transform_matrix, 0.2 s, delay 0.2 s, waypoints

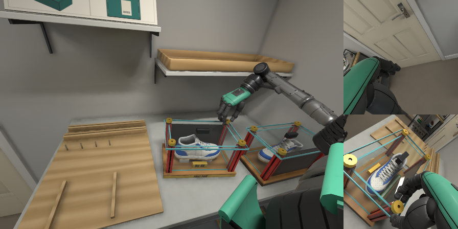R 330 -598 179, 0 0 -100, 40 92 0, 28, tips 15 25 125, 24 68 126, 6 68 126, -10 41 66, -22 40 59. L 443 427 421, 0 1 -100, -100 0 0, 96, tips 15 12 123, 21 -106 124, 4 -106 125, -13 -107 122, -28 -104 102. Base. Head -42 26. Camera 128 -61 493, 61 -60 -52, -66 -75 9
right matrix: -0.915 0.402 0.003 0.330 0.402 0.915 0.000 -0.598 -0.002 0.001 -1.000 0.179; gripper: 0.028; thumb: 0.015 0.025 0.125; index: 0.024 0.068 0.126; middle: 0.006 0.068 0.126; ring: -0.010 0.041 0.066; little: -0.022 0.040 0.059
left matrix: 0.002 -1.000 0.000 0.443 -1.000 -0.002 0.006 0.427 -0.006 0.000 -1.000 0.421; gripper: 0.096; thumb: 0.015 0.012 0.123; index: 0.021 -0.106 0.124; middle: 0.004 -0.106 0.125; ring: -0.013 -0.107 0.122; little: -0.028 -0.104 0.102
base: 0.000 0.000 0.000
head: -0.728 0.451

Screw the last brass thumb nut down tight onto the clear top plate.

right matrix: -0.958 0.288 -0.003 0.330 0.288 0.958 -0.006 -0.598 0.001 -0.007 -1.000 0.177; gripper: 0.027; thumb: 0.015 0.026 0.124; ring: -0.010 0.040 0.066; little: -0.021 0.039 0.060
left matrix: 0.001 -1.000 0.001 0.444 -1.000 -0.001 0.000 0.427 0.000 -0.001 -1.000 0.421
